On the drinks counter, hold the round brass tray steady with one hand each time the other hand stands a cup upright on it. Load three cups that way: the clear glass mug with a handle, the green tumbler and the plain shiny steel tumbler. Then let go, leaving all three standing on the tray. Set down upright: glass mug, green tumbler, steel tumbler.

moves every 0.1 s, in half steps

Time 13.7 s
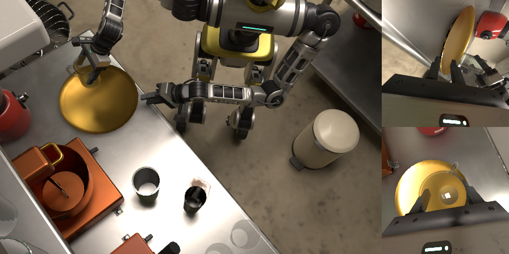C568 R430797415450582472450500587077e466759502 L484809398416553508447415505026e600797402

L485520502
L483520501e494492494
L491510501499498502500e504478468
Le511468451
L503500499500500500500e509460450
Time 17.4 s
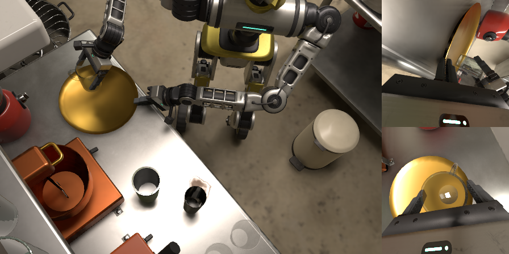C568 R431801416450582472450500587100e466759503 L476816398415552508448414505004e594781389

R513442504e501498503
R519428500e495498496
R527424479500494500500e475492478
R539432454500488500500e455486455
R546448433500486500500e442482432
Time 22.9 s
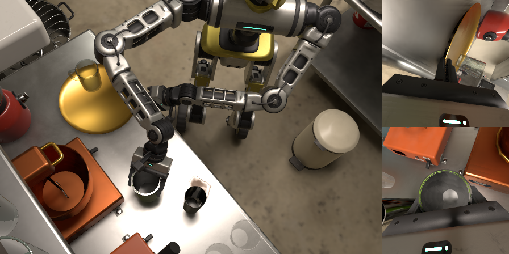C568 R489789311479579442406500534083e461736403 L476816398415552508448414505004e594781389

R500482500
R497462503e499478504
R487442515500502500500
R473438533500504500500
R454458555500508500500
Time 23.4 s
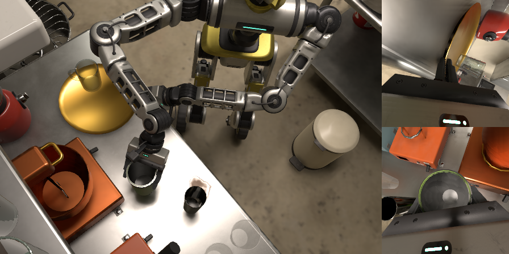C568 R485777317478579443407500536083e459731407 L476816398415552508448414505004e594781389

R440482573500510500500
R433494580500512500500
R433496582500512500500
R433496580500512500500
R433498582500512500500
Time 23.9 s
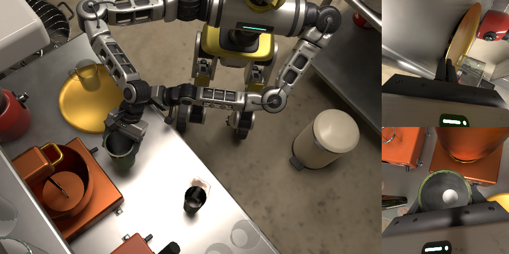C568 R466775339472579445411500546083e447734429 L476816398415552508448414505004e594781389

R433498582500512500500
R433498582500512500500
R433496580500512500500
R433498580502512501500
R433498582502512501500
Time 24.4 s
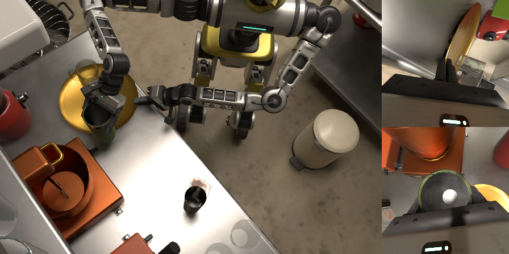C568 R448775361466579449417500556083e443740455 L476816398415552508448414504004e594781389

R433496582500512500500e512532590
R433498580500512500500e516536583
R436502577500512500500
R446512567500510500500
R456522553500508500500
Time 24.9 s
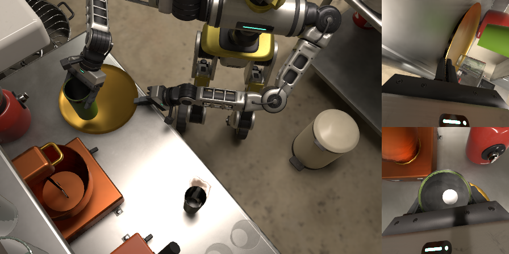C568 R431776382461579453423500564083e448748477 L476816398415552508448415504004e594781389

R473528532
R490526514502502501500
R497516503
R500504500
hold
hold
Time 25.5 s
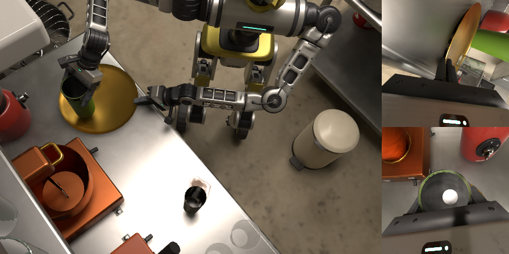C568 R429781385460579454424500565083e450749481 L476816398415552508448415505004e594781389

hold
hold
hold
R503498499
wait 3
R499514502
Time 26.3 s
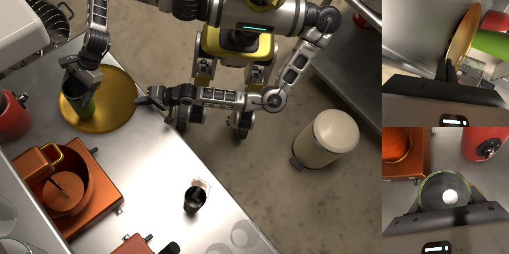C568 R429781385460579454424500565083e450749481 L476816398415552508448415505004e594781389

R499526502
R500528500
R500524500
R500518500
R500510500498500499526
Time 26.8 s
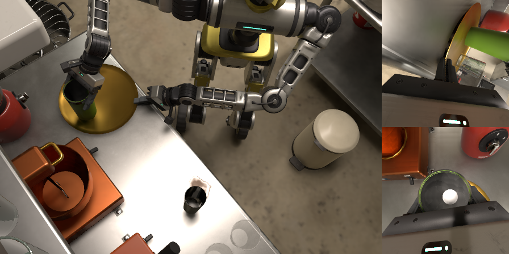C568 R429788385460579454424500565083e450749482 L476816398415552508448415505004e594781389

R500504500e502510501
hold
hold
hold
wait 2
R503482505
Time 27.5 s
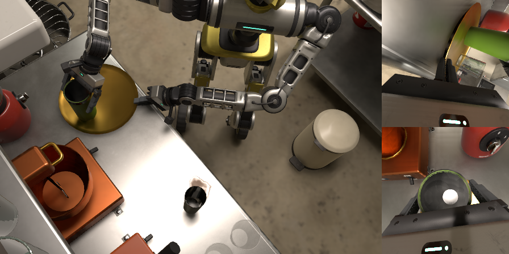C568 R429788385460579453424500565109e450750482 L476816398415552508448414505004e594781389

R506460508
R512438508
R522426503502498501500
R546440481502492501500
R571464455501486498500
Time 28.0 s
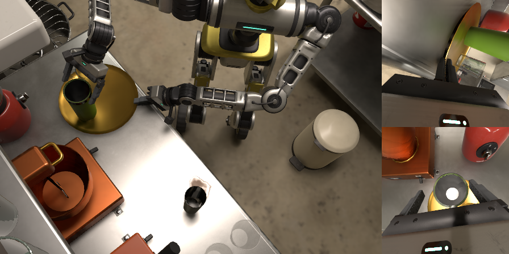C568 R435772385461579452423500563109e449749480 L476816398415552508448414505004e594781389

R582486438501482498500
R584502432503480499500
R585506430502478501500
R585508430500480500500
R585508430501480498500
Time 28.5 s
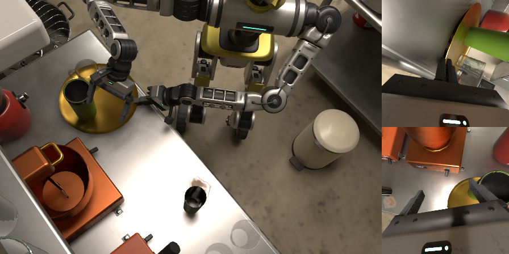C568 R459771366471580447412500548109e443741459 L476816398415552508448414505004e594781389

R586506430503480499497
R586506430501480498500e508470406
R584506432500478500500
R584504432500478500500
R584506432501480498500
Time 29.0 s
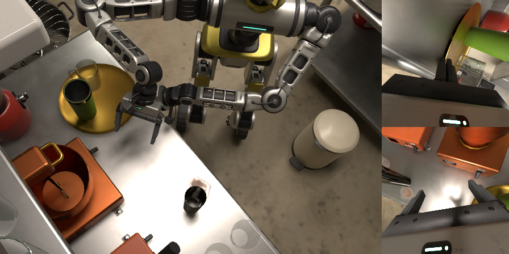C568 R483773347482581444404499530106e446734433 L476816398415552508448414505004e594781389

R584506432501480498500
R586506432500480500497e539480416
R586504430500480500500e547480416
R584504432501480498500e549490423
R584506432501480498500e554496427
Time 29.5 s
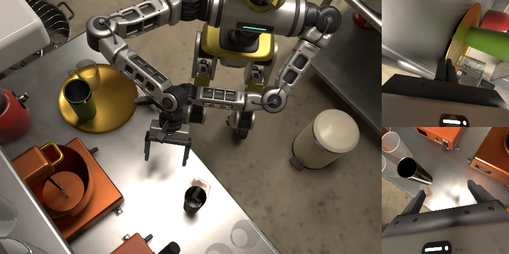C568 R507775328493581442401500511103e458729409 L476816398415552508448414505004e594781389

R581506433500480500500e559496430
R575504441500482500500
R562504450500484500500
R545504462500488500500
R529502475501492498500
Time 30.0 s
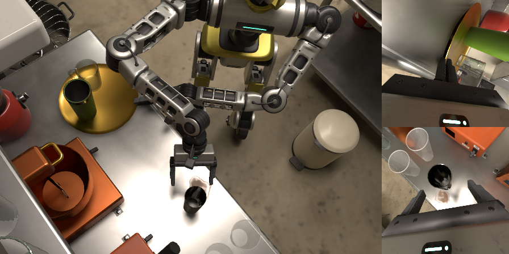C568 R526776313502582443400500496103e472729394 L476816398415552508448414505004e594781389

R514500488
R503500497498498499500
hold
hold
R498500499
hold
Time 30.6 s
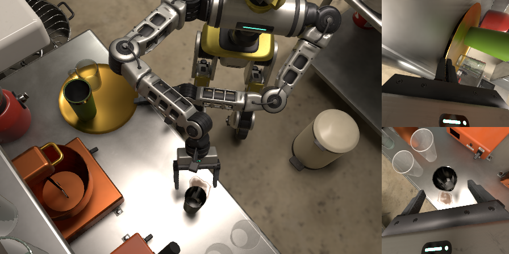C568 R528776312504582443400500493103e473730393 L476816398415552508448414505004e594781389

R497508495
R498524487
R498538479
R499546470
R499548468
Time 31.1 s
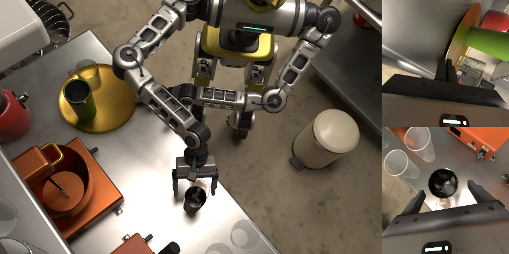C568 R527785306504582443400500493103e476733391 L476816398415552508448414505004e594781389

R501548469500502500500
R503542471
R501532477
R498520487
R499508496
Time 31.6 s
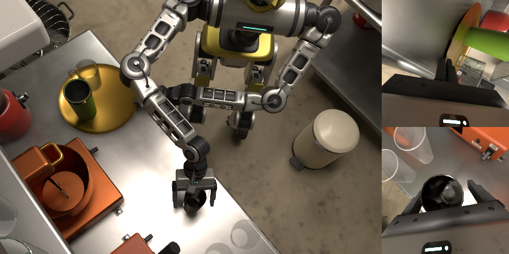C568 R527794300503582443400500494103e480739387 L476816398415552508448414505004e594781389

hold
hold
R500500500500500500460
R498500499500500500460
R498500499500500500460
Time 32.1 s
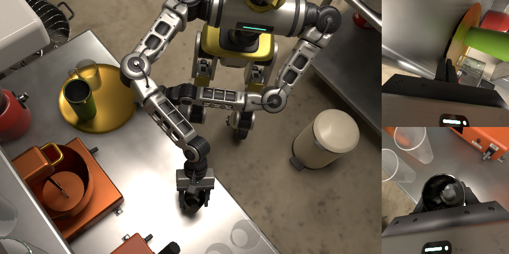C568 R528794300503582443400500494065e481739387 L476816398415552508448414505004e594781389

R498500499500500500460
R498500499500500500490
R500500500500500500490
R500500500500500500490
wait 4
R500482500
R497460501
R486444517e481466513
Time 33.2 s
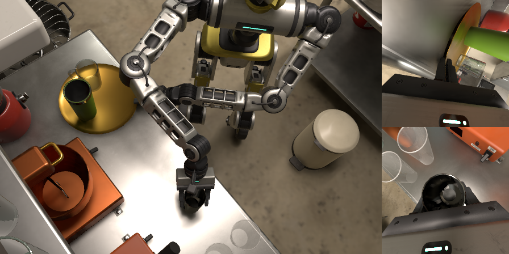C568 R527790300503582443400500494065e480737388 L476816398415552508448414505004e594781389

R474440536500502500500
R457458558500506500500
R445482575500508500500
R439496584500506500500
R437498587502506501500
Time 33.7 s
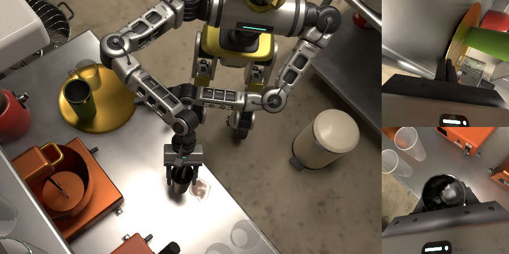C568 R515780317501581442400500499065e464732400 L476816398415552508448414504004e594781389

R437500587503508499500
R438500585500508500500
R438498585500508500500e447500588
R438498585502508501500e455502591
R438498585502506501500
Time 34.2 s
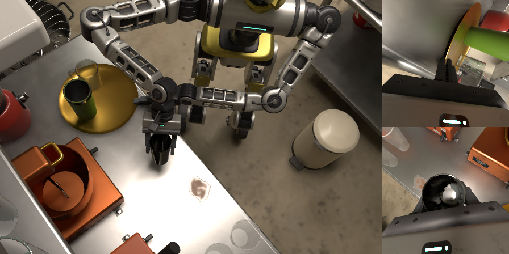C568 R499780341497582442400500506065e449733424 L476816398415552508448414504004e594781389

R438500585502506501500
R438498585500508500500
R438498585500508500500
R437498587502508501500
R438498585502508501500
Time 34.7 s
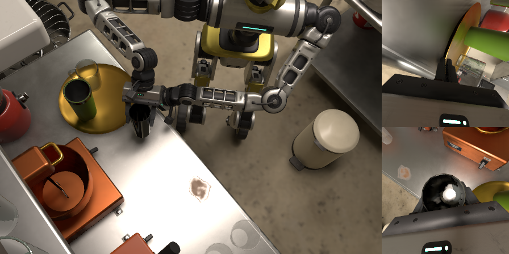C568 R482779365493582443401500513065e443740454 L476816398415552508448414504004e594781389

R436498585500506500500
R435500587500506500500
R438500585501508498500e544540616
R441500582502508501500e551540606
R446512571502506501500e554532590
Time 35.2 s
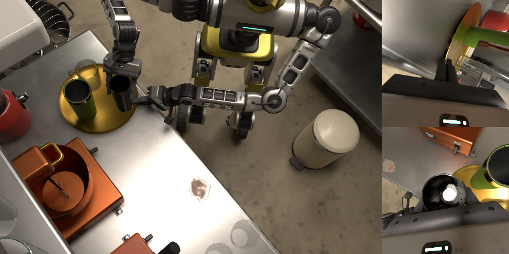C568 R465779388489582444402500519065e453751487 L476816398415552508448415504004e594781389

R458524556500504500500e551522572
R475530534e535512542
R489528515502502501500
R494516505
hold
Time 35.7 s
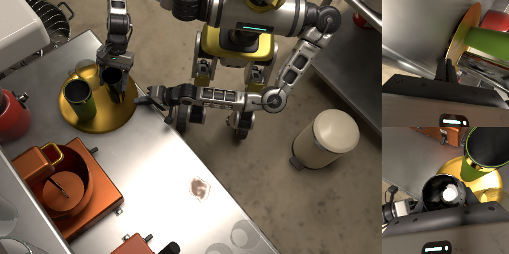C568 R459785397488582444402500521065e461754498 L476816398415552508448415504004e594781389

R500500500
hold
R500502500
R500514500
R498526499
R500528500
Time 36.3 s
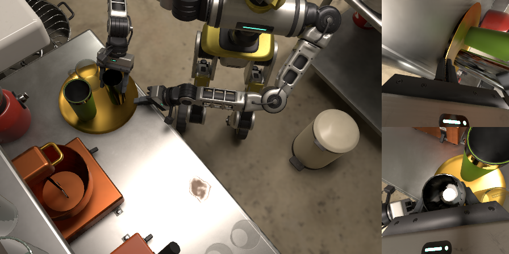C568 R459789397487582444402500521065e461754499 L476816398415552508448415504004e594781389

R500524500
R500516500
R500510500500500500522
R500506500
hold
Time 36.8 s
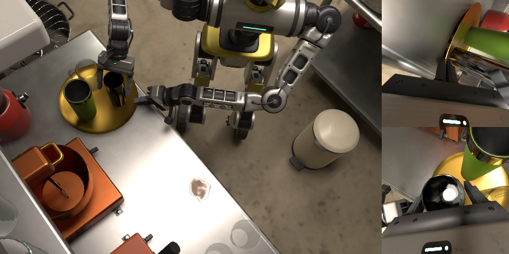C568 R459793397487582444402500521087e462753499 L476816398415552508448414504004e594781389

hold
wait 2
R499484502e502508501 L498500499501500498514
R499466502 L496494499
R501450504 L513496498
R501436504 L539494495499498497510
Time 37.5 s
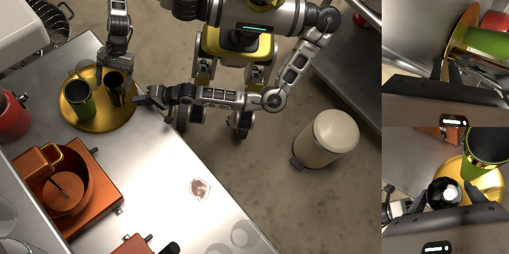C568 R459786398487582444402500521087e462754499 L476815398415552508448415505017e595780388

R502422507e488500484 L563478494
R503414509e485502481 L576466490500500500510e574500464
R503412511e482496478 L576454492e572490464
R502416513e479492475 L569456494500500500503e565488472
R503426511e479490475 L552466495
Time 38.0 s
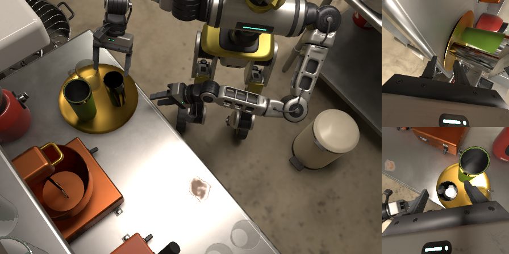C568 R459763401487582444402500521087e457753494 L495806397415552508448415505040e613780380

R503440509e480490475 L535478496
R502458507 L517488499
R501472504
R499486502
hold
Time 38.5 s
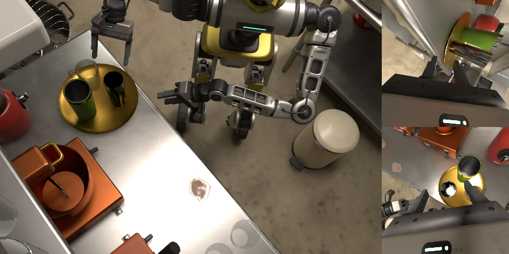C568 R460752402487582444402500521087e454751489 L500803396415553508448415505040e617779379

hold
hold
hold
hold
hold
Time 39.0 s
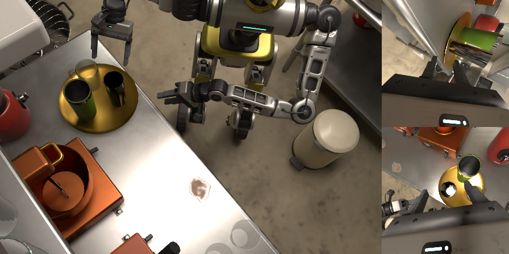C568 R460752402488582444402500521087e454751489 L500803396415553508448415505040e617779379

hold
hold
hold
hold
hold
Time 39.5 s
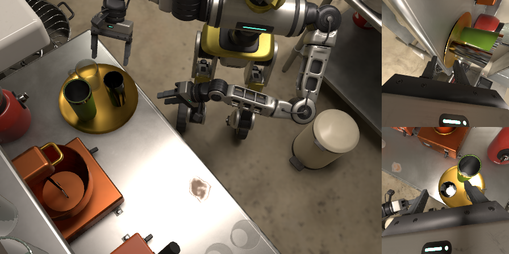C568 R460752402488582444402500521087e454751489 L500803396415553508448415505040e617779379

done
